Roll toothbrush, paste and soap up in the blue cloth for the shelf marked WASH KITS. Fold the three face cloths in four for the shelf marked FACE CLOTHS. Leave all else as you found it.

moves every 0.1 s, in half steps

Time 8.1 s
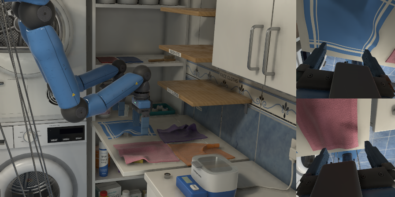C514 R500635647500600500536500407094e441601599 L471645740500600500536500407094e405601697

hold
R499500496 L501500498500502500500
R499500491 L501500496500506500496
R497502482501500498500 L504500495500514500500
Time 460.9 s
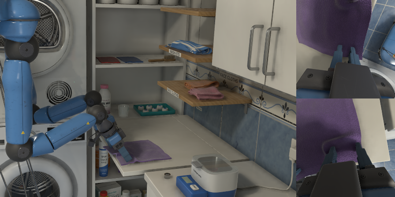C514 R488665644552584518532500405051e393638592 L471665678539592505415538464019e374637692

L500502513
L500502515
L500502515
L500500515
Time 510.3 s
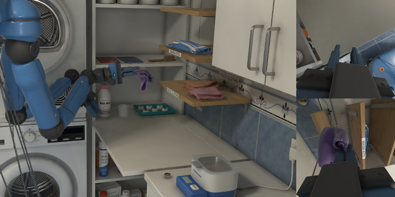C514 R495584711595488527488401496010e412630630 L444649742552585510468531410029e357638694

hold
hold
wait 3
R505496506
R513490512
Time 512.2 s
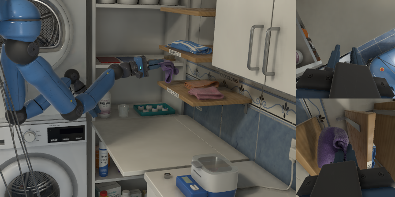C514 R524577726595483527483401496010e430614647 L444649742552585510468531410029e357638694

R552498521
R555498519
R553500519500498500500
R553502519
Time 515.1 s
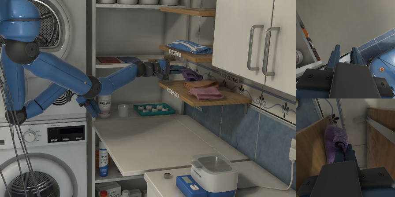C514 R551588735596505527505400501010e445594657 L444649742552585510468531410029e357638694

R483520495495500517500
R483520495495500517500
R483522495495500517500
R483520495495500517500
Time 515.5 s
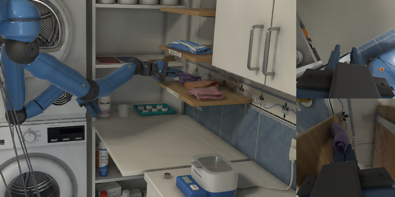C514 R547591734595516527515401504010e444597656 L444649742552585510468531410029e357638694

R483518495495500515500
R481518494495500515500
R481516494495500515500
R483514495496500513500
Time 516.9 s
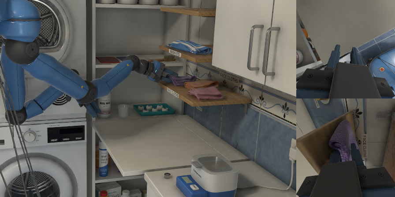C514 R541597732590534526533406510028e442599655 L444649742552585510468531410029e357638694

R500496500
hold
hold
hold
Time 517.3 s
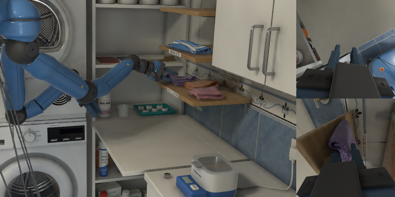C514 R541596732590534526533406510028e442598656 L444649742552585510468531410029e357638694

R490500497
R478500491
R461500485
R447500481
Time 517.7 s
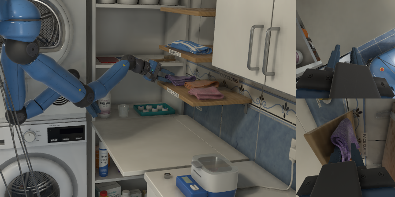C514 R535596730590534526533406510028e439602654 L444649742552585510468531410029e357638694

R438498478
R434498477
R432496476
R432494476500502500503
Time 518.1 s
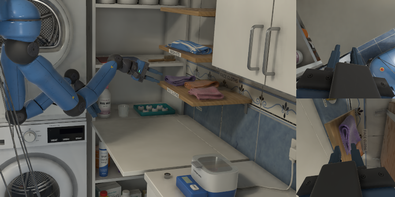C514 R520596725590534526533406510028e431611650 L444649742552585510468531410029e357638694

R438492478
R443490480
R456492486
R473494492
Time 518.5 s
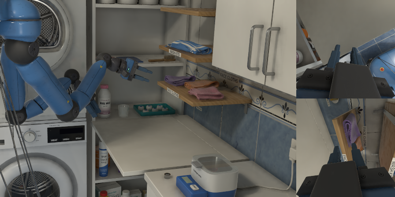C514 R508594722590534526533406509031e425616647 L444649742552585510468531410029e357638694

R489496496
hold
R500500500
hold
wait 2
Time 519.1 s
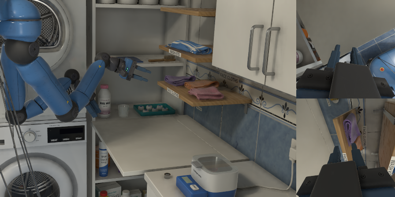C514 R508593722590534526533406509031e424617647 L444649742552585510468531410029e357638694

R497500491500500500503 L500496500500500500505
R490500480500500500513 L498492499500500500515
R483500467 L496488499
R476498457500500500525 L496484499500500500527
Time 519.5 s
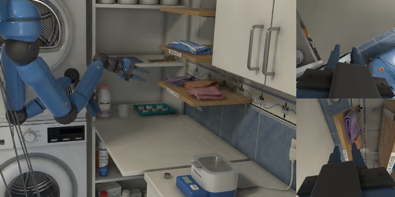C514 R505593718590534526533406509031e423619644 L444648742552585510468531410037e357638695

R472498449 L497480497
R469500446500500500537 L497478497500500500516
R469500446 L496480499
R469498444500500500538 L496480499500500500512
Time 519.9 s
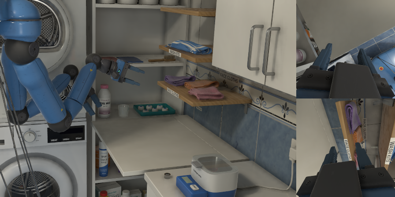C514 R498593706590534526533406509057e418625637 L443643741552585510468531410068e359638696

R469498444 L496480499
R471500447500502500519 L496478499500500500510
R472500449 L496480499
R475498452500500500504 L496482499500500500504
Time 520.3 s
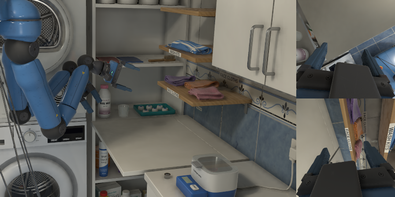C514 R492593694590534526533406509090e414630629 L442639741552585510468531410090e361638697

R482498465 L498486499
R488500477 L498492499
R493502489 L500496500
hold
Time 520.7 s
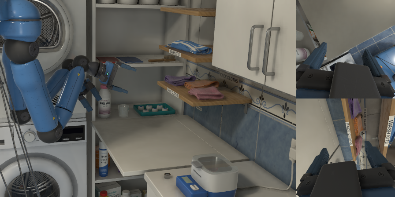C514 R488593689590534526533406509094e412632625 L442637741552585510468531410094e362638698

L500500500
hold
hold
hold
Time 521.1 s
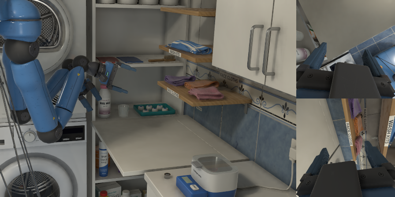C514 R488593689590534526533406509094e412632625 L442637741552585510468531410094e362638698

hold
hold
hold
hold
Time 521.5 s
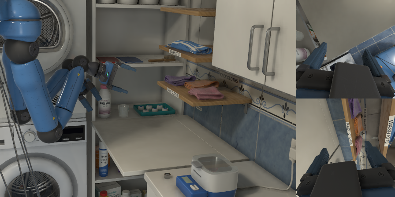C514 R488593689590534526533406509094e412632625 L442637741552585510468531410094e362638698

done
